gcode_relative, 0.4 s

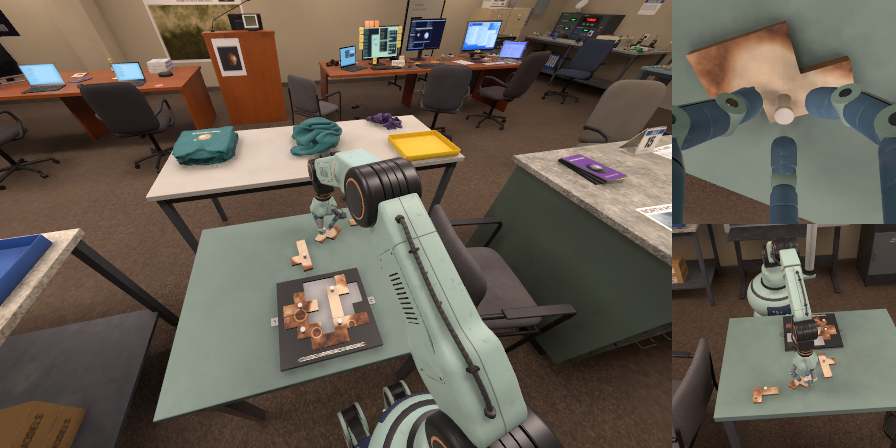R 621 2 39, 0 1 -100, 7 100 1, 31, tips 0 -24 146, 21 12 146, -20 12 146. Base. Camera 49 180 663, 65 -26 -71, -37 -93 0

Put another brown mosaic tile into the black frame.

G91 G1 X0.2 Y0.0 Z-4.6 A0.0 B0.0 C0.0 S27.3
M100 (thumb) 0.0 0.0 1.9
M100 (index) 1.4 1.0 2.0
M100 (middle) -1.7 0.9 1.8
